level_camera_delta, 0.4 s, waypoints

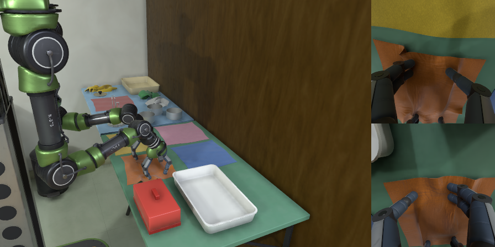R -108 706 1061, -1 100 0, -92 -2 -40, 58, tips 0 -39 145, 12 35 146, -12 36 146. L -179 707 1221, -1 100 0, 92 1 40, 61, tips 0 33 144, 12 -43 145, -12 -47 145. Base. Camera 1523, 1 40 92, 100 -3 0

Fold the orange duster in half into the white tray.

R500503500500500500460t500521498i500481498m500482499 L501502501500500501479t500503501i500509500m500512501 B500500500
